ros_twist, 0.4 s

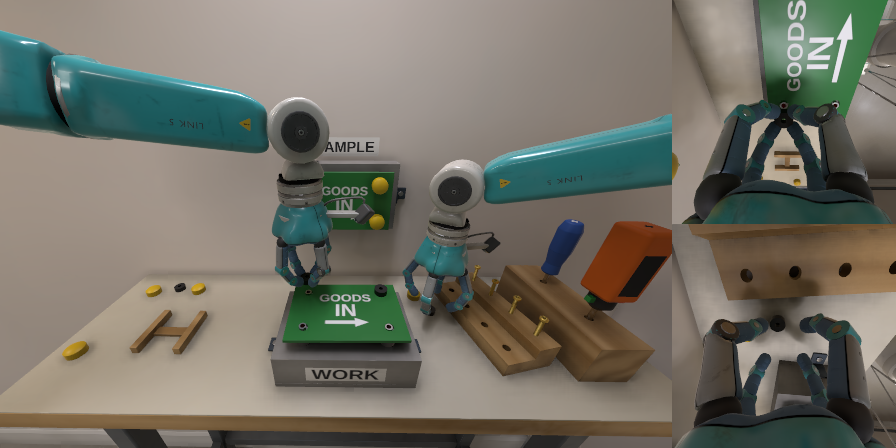R 489 -180 46, 0 -1 -100, -80 60 0, 50, tips 0 -31 123, 31 0 123, 0 32 123, -32 0 123. L 458 47 121, 0 0 -100, -71 -70 0, 15, tips 0 15 122, 15 0 122, 0 -14 122, -14 0 122. Base. Head 0 25. Camera 168 0 347, 91 0 -42, 0 -100 0

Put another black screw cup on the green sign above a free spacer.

right_twist: {linear: {x: 0.000, y: 0.000, z: 0.000}, angular: {x: 0.00, y: 0.00, z: 0.00}}
right_gripper: {position: 0.050}
right_thumb: {thumb_x: 0.000, thumb_y: 0.000, thumb_z: 0.000}
right_index: {index_x: 0.000, index_y: 0.000, index_z: 0.000}
right_middle: {middle_x: 0.000, middle_y: 0.000, middle_z: 0.000}
right_ring: {ring_x: 0.000, ring_y: 0.000, ring_z: 0.000}
left_twist: {linear: {x: 0.000, y: -0.001, z: -0.010}, angular: {x: 0.00, y: 0.00, z: 0.00}}
left_gripper: {position: 0.001}
left_thumb: {thumb_x: 0.000, thumb_y: 0.000, thumb_z: 0.000}
left_index: {index_x: 0.000, index_y: 0.000, index_z: 0.000}
left_middle: {middle_x: 0.000, middle_y: 0.000, middle_z: 0.000}
left_ring: {ring_x: 0.000, ring_y: 0.000, ring_z: 0.000}
cmd_vel: {linear: {x: 0.000, y: 0.000}, angular: {z: 0.000}}
head: {pan: 0.00, tilt: 0.00}
